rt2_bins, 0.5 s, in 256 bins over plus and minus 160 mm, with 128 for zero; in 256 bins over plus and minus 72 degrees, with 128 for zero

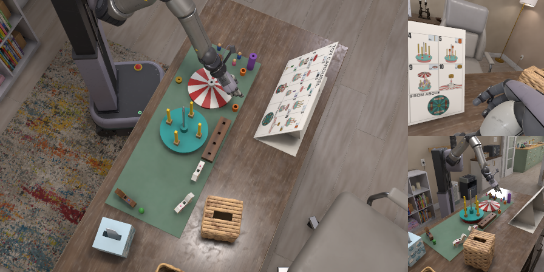R 522 -409 221, 52 13 -85, 24 -97 0, 31, tips 12 9 104, 13 70 105, 5 37 62, -8 34 55. Base. Camera 271 -1137 1671, 6 35 -93, 100 -8 4

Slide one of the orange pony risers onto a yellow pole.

0 128 129 35 128 127 128 154 128 128 128 128 128 128 128 128 128 128 128 128 128 128 128
